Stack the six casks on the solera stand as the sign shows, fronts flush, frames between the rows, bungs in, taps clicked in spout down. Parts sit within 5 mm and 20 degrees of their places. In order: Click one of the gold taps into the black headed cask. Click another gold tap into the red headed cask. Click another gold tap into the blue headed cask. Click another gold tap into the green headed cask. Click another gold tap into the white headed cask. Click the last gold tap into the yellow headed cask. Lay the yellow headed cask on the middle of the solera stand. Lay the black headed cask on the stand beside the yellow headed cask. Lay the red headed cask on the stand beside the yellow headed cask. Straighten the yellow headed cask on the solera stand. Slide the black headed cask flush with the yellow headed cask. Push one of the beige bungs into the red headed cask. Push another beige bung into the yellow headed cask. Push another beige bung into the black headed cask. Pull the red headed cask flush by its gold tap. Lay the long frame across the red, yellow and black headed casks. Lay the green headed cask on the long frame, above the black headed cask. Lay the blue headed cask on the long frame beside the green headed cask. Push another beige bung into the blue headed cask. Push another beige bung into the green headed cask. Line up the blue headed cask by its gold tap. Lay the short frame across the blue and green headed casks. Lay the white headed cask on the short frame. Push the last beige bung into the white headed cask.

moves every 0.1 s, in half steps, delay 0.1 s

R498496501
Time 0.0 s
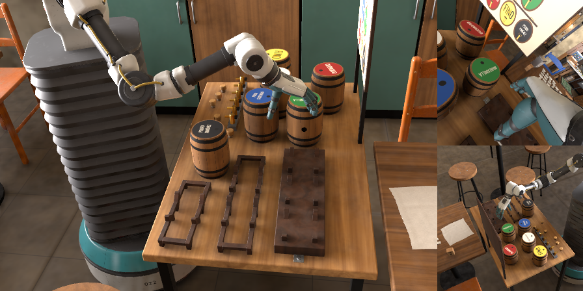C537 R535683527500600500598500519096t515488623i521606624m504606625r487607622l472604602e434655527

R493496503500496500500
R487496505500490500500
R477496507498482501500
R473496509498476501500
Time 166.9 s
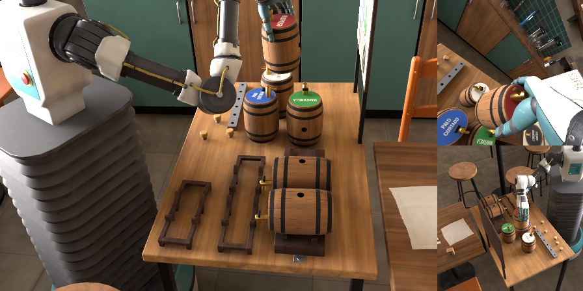C537 R528644574522597495533497594096t515493624i523608622m504611623r487607621l472602604e483657514

Ri493473503m504479501r505488502 B437503501
B441503501
B448503500
B458503500
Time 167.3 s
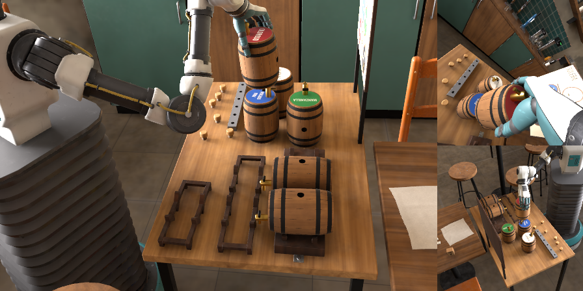C537 R508644553522598495533497594096t515493624i522608622m504610623r487607621l472602603e461658493

B470502500
Ri493474504r505490502 B485501501
hold
hold
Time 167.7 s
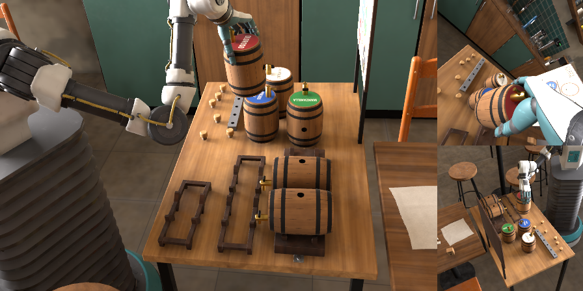C537 R503644547522597495533497594096t516493624i522608622m504610623r487607621l472602603e456658487

Ri492473504r505488503
hold
Rm504479502r504485503
hold
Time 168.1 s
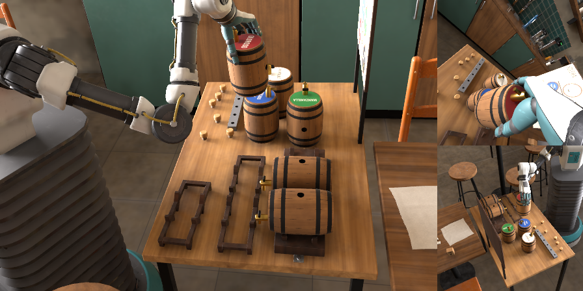C537 R504645549521598495533498594096t515493624i521608622m504611623r487607622l472602603e456658487

hold
hold
hold
Ri494474504r505486502
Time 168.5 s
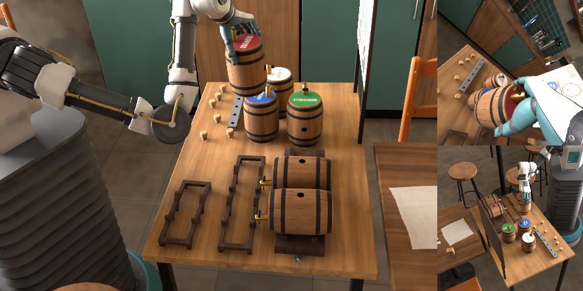C537 R503645548522598495533498594096t516493624i521608622m504610623r487606622l472603603e456658487

hold
R483504496500504500500
R469522493498512501500
R450546489496520502500
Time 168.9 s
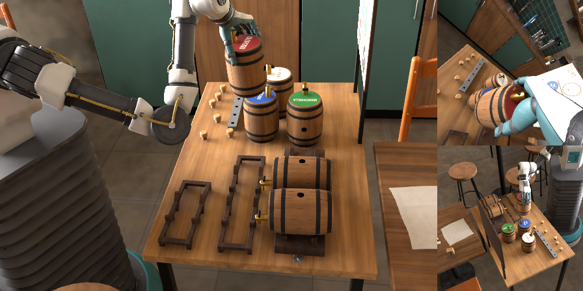C537 R502646548521598495535498594096t516493624i521608622m504611623r487607622l472603603e456658486

R436562486497526503500t499557493i494474504m503478502
R430576484497530503500
R435584484500532504500
R441588483502532504500
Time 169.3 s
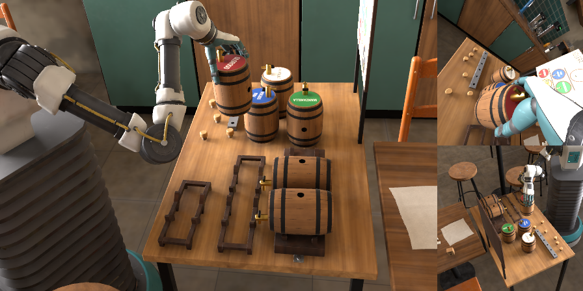C537 R491660545518598489551500586096t516493624i521608622m504610623r487606622l472603603e449667480

R445588482502532504500
R445578477501528502500
R445560473501524502500
R455544475502518499500
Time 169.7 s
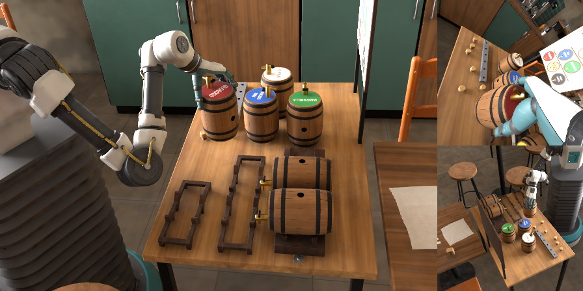C537 R480677541513598488567500574096t516493624i521608622m504610623r487606622l472603603e435682476

R468540481t498558494i494476504
R481542491500504500500
R492544497
R496534502
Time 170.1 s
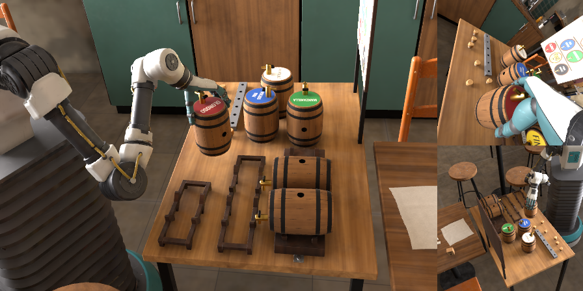C537 R475688537512599488572500570096t515492624i521608622m504610623r487606622l472603603e423688470

hold
hold
R496492502
hold
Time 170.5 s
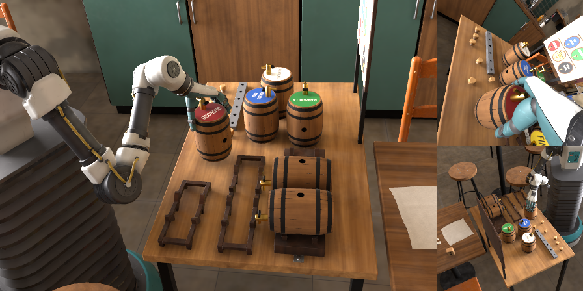C537 R475690537512598487572500570096t514492624i521608622m504610623r487606622l472604603e421689470

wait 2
R497494503t501558494m502479502r505485503
hold
R499494503
R499492503
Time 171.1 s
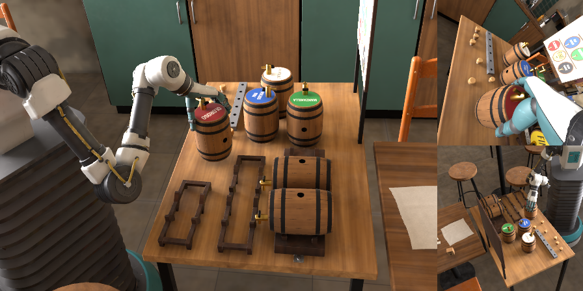C537 R475690537512599487572500570096t515493624i521608622m504611623r487607622l472604603e420689471

hold
hold
R493506503496490502500
R490518506493480503500
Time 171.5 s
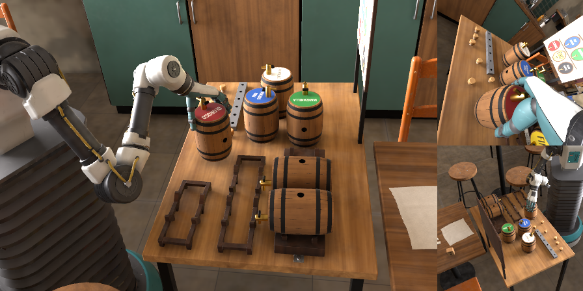C537 R475690537512598487572500570096t515493624i521608622m504610623r487606622l472604603e421689471

R492528506493482503500i495477503m503478501r505484503
R495526504
R496520502
R496512500
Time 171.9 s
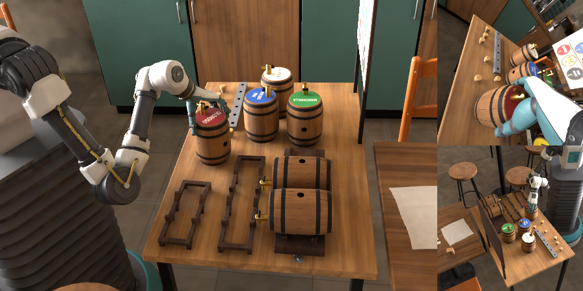C537 R475696538511598485565504576096t516492624i521608622m504610623r487606622l472604603e419690470

hold
hold
hold
hold
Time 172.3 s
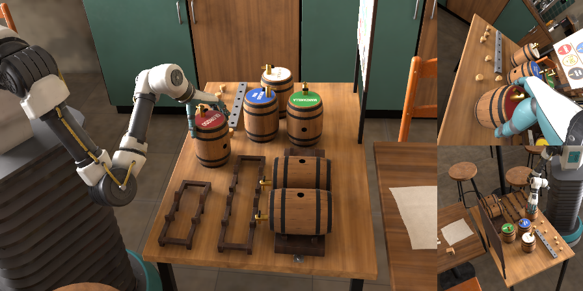C537 R474697538512598485565504576096t516492624i521608622m504610623r487606622l472604603e417691470

R500504500t498530502i497489503m501489502r503492502l500501500
Rt500499500i500499500m500499500r500499500
Rt500498500i500502499m500502499r500502499l500501499
Rt500497499i500505497m500504497r500505498l500503498
Rt500493497i499511492m500510493r501506496l500509493
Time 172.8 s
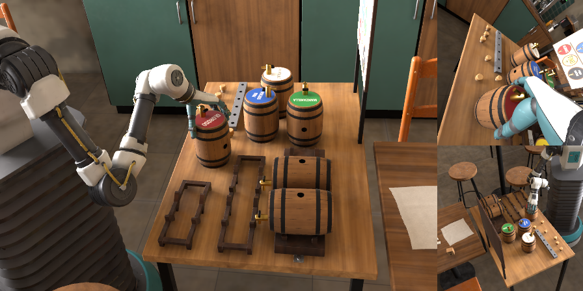C537 R475698538512598485565504576096t516488623i521609621m504611622r487607622l472604602e417691469

Rt499486493i499513492m500509494r500509494
Rt499489494i500508496m500504498r500506496
Rt499495497i500500502m500497503
Rt500501500i500493505m500496503l500501500
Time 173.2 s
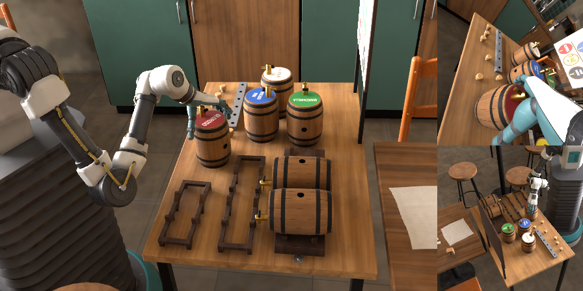C537 R475698538511598485565504576096t515477618i521622614m504620617r487616616l472613596e417691469

Ri500494504l500500501
hold
hold
R496472502
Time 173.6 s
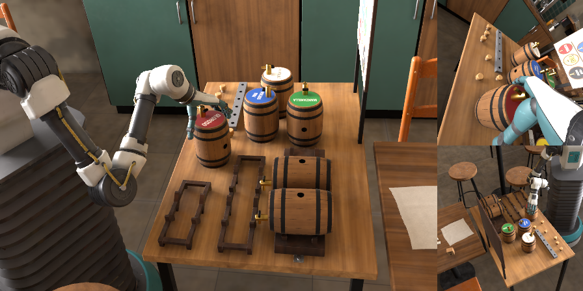C537 R474698538511598485565504576096t515478618i521615618m504616620r487616616l472613596e417691469

R496446502
R499424503
R499422503
R499426503
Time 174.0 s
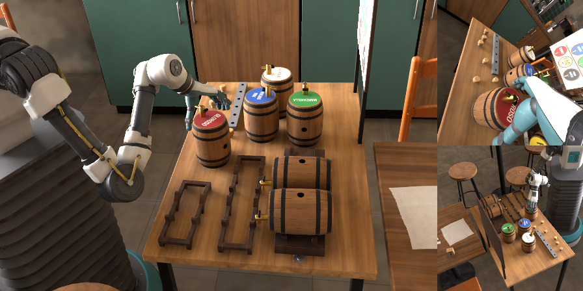C537 R474687538512598485565504576096t515478618i521615619m504616620r487616616l472613596e425687471

R502438504502500504500
R512468508502500510500
R524498512503498518500
R535518511505498528500
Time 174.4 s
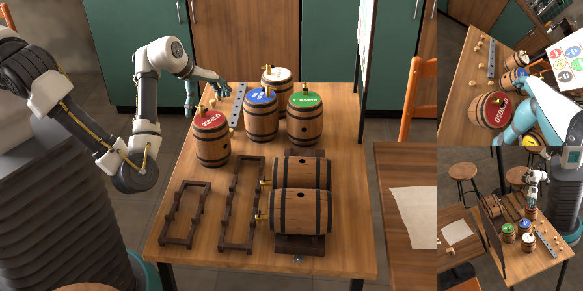C537 R476680539508599486564506576096t515478618i521615619m504616620r487616616l472613596e433682471

R540518507510498535500
R540516498514498540500
R536516492516498539500
R533516486520500537500
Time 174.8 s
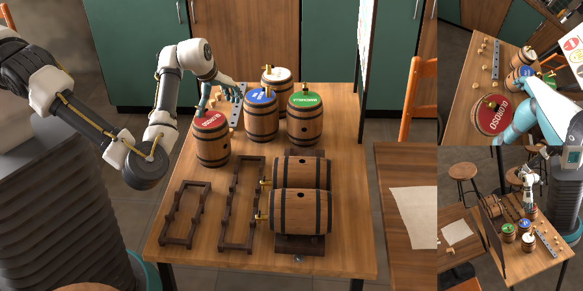C537 R484684539482598492559517579096t515478618i521615619m504616620r487616616l472613596e446662456

R530516483522502536500
R528514480525502535500
R527516476525504533500
R524516475526506532500
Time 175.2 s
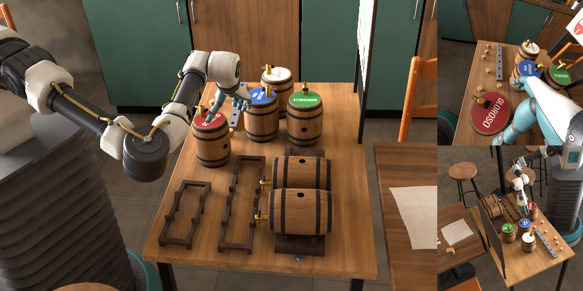C537 R488687536461592505556519581096t515478618i521615619m504616620r487616616l472613596e449649448

R522516476528506530500
R520516474531508528500
R517518473530510526500
R514518470530510524500
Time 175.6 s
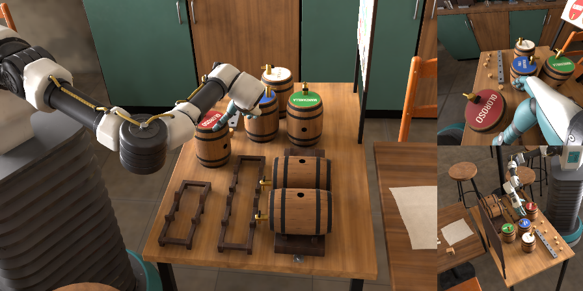C537 R492690532444580523556515581096t515478618i521615619m504616620r487616616l472613596e450639443

R509518470532510524500
R507516471532512524500
R503518471532514524500
R498516470533514521500
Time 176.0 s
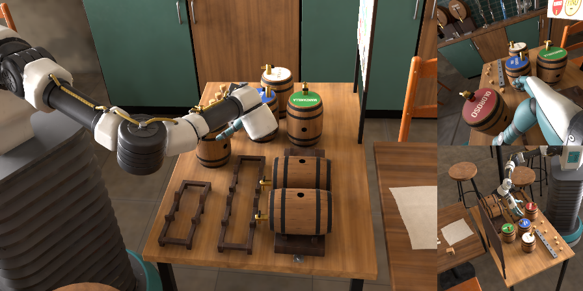C537 R494694527435564542560508579096t515478618i521615619m504616620r487616616l472613596e449638442

R494516470533514521500
R494512474528514516500
R490510482521512513500
R482510499512506508500
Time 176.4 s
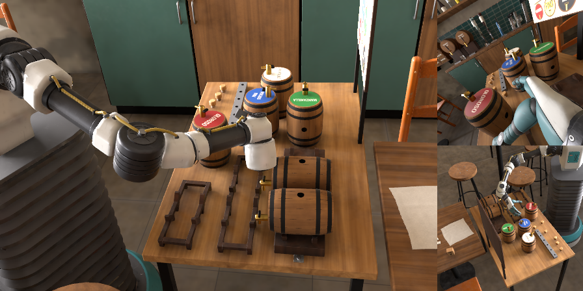C537 R494697522434544561568500574096t515478618i521615619m504616620r487616616l472613596e447642440

R474512515506502504500
R477508518
hold
hold
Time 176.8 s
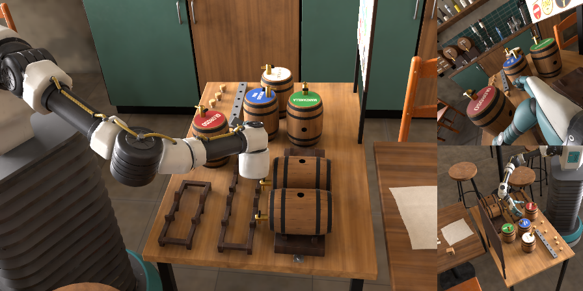C537 R491699524434541563568500573096t515478618i521615619m504616620r487616616l472613596e446644440

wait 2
R481508517
R466518534
R455524543
R456522540
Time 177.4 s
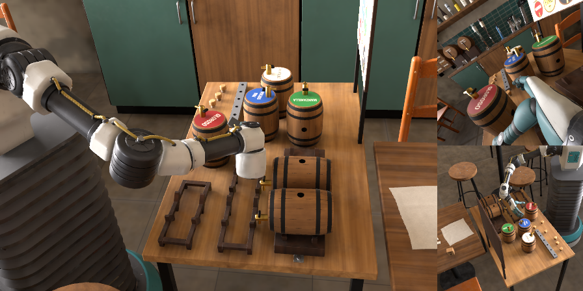C537 R487701528433541562568500573096t515478618i521615619m504616620r487616616l472613596e444647440

R458522539
R461520536
R467514531
R478510520
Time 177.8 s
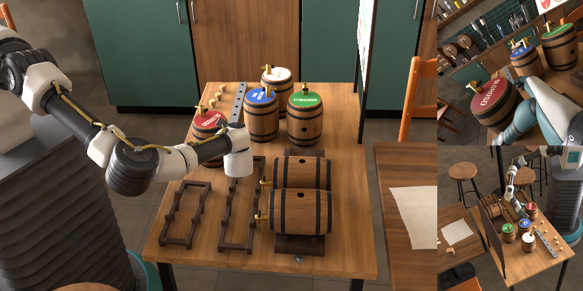C537 R479706535433541562568500573096t515478618i521615619m504616620r487616616l472613596e441652440

R487504510
hold
Rt502500500
Rt500499499i500495503m500495503r500494503l500495503
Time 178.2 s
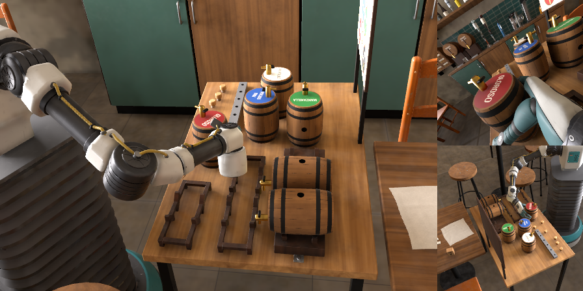C537 R477707537433541563568500573096t515478618i521615619m504616620r487616616l472613596e441654440

hold
Ri500495503m500495503r500495503l500496503
R498496501i500501500m500495503r500496503l500495504
Rm500496503r500496502
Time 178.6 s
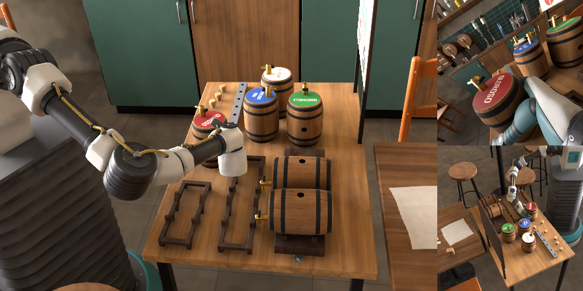C537 R477707537433541563568500573096t515477617i521612621m504611623r488611619l472608599e441654440

Rm500495502r500495502l500495503
Rm500495501r500494501l500496502
Rm500494500
Rt500510504i500491503m500497500r500498500l501500500
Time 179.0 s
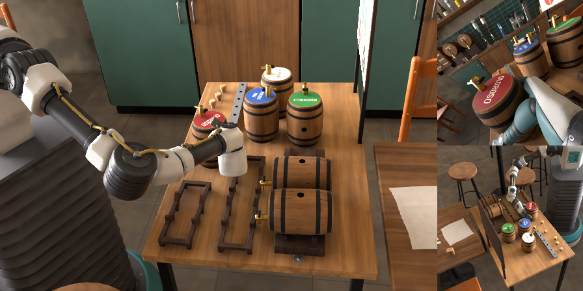C537 R477707537433541562568500573096t515477617i521613620m504605625r488605621l472601604e441653440

Rt501533508i500479506m500491501r500496501l500501500
Rt503555506i499468506m500484502r500492502
Rt504556501i499468504m500479501r500488502
Rt501555499i499465505m500475500l500498501
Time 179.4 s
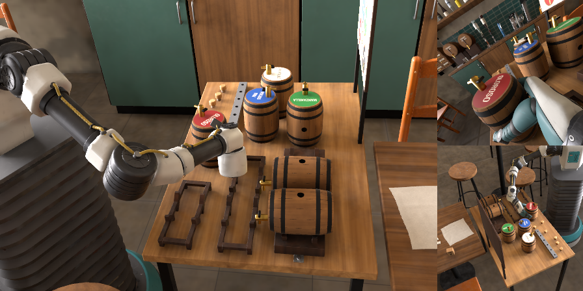C537 R477707537433541563568499573096t517486621i521606623m504605625r487605621l472602603e441653440

Rt498557497r501488502
Ri500465505r501488502
Rt496556497m501475500
hold
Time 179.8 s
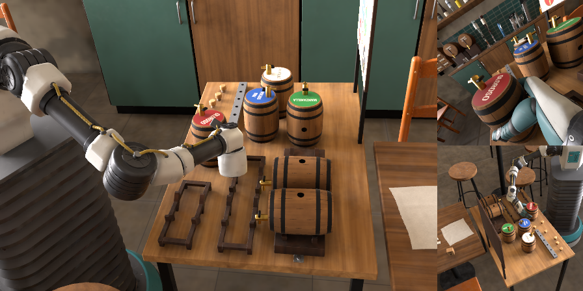C537 R477707537433541563568499573096t519487622i520607623m504605625r487604622l472600604e441653440

Rt495556497
hold
hold
Rt495555497r502487502
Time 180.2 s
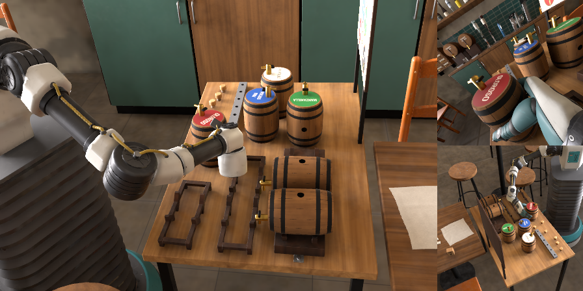C537 R477707536433541563568499573096t517487622i521607623m504606625r487605621l472600604e441653440

hold
hold
Rt495554497m501474500r501486503
hold
hold
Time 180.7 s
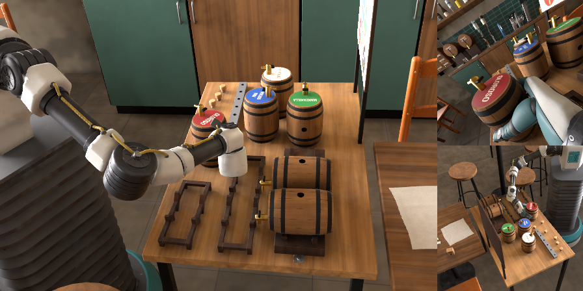C537 R477707536433541563568499573096t516486622i521607623m504606625r488605621l472600604e441653440

R497474503498500501500
R497448503
R497428503t498552498m500473500
R500428500499500498500
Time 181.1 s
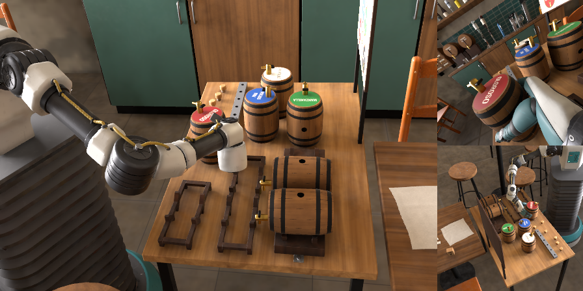C537 R477700537433541562568500573096t511487622i521607623m504606625r487607621l472600604e444644438

R509444496499496492500
R521462493496494484500
R537474489492490475500t502552499
R547476487490488470500
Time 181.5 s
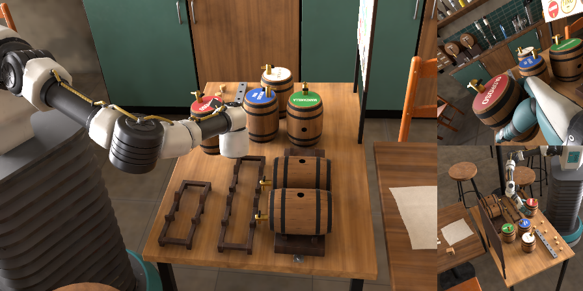C537 R481693536435549559566496575096t511487622i521607623m503606626r487606621l472600604e448633439

R551478483488488466500
R551480483487488464500t504551499r501484503
R549480482485488463500
R550482484485488463500
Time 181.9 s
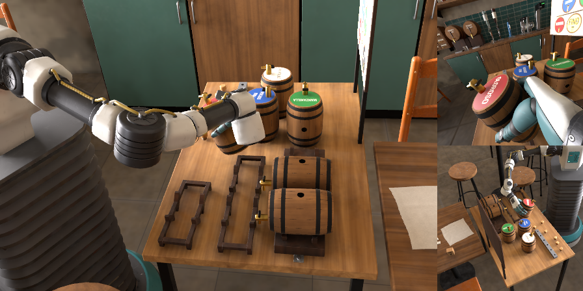C537 R491691533443565550558489580096t513486622i521607623m503606626r487606622l472600604e450632440

R549482482485488463500
R547484483485488463500
R547484483485488463500
R547486483485490463500
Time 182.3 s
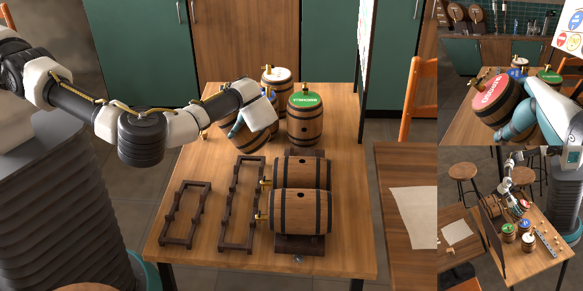C537 R501690529457582538548485586096t515486622i521607623m503606626r487605622l472600604e450633441

R545488483485490463500
R544488481484490461500t501551499i499463505m501473500
R542490482484490461500
R542490482483492464500
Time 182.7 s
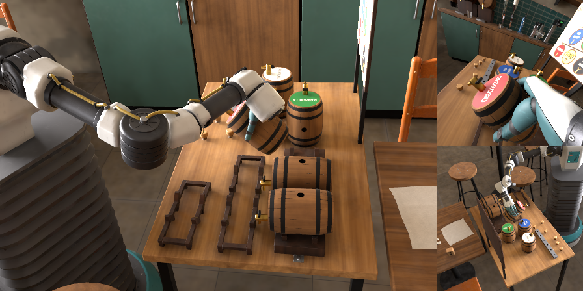C537 R513689525480595525537483592096t517486622i521607623m503605626r487605622l472600604e451636443

R543492484483490464500
R546492485483490464500
R547494487483490464500t497552498r502487502
R548494486481490465500
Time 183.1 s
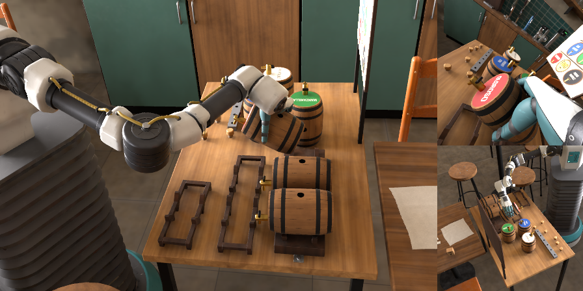C537 R522689522499599515528486595096t518485622i520607623m503604626r487604622l472600604e451640445

R548496486481490465500
R548498486478490464500t496553498
R547500487479492465500
R546500490480492467500
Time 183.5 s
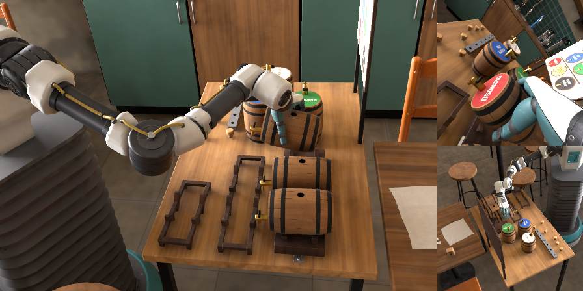C537 R533690519521598502519493598096t518486622i520607623m504605626r487604622l472600604e451648451

R536504492484492472500t495553498
R526510494487494479500
R511524495
R502534499498500494500
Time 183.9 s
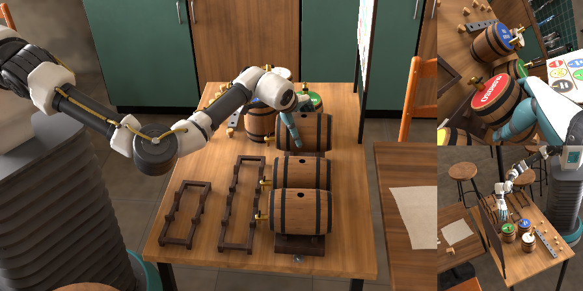C537 R541694517537593494514501599096t518486622i521607623m504605626r487604622l472600604e451655458

R496526500
R496508500t494553498m502474499r502486502
hold
hold
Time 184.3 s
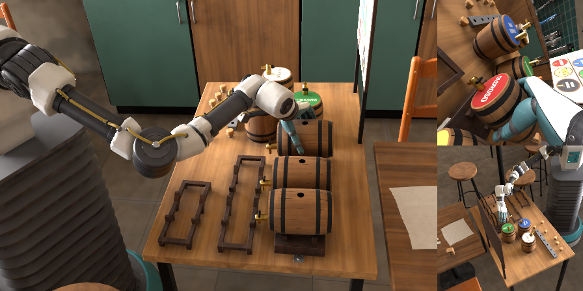C537 R541698517538592494515501599096t516486622i521607623m504605626r488604622l472600604e450657459

hold
hold
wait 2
R494502500500500504500
R494512500500502506500
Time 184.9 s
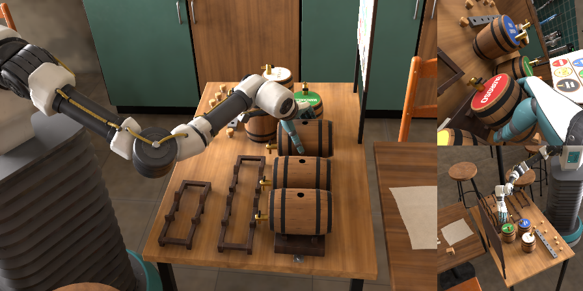C537 R541698517538592494515501599096t516486622i521607623m505605626r488604622l472600604e450657459

R494524502500502506500
R496526500
R496520500t497553498i498465504
R496510500
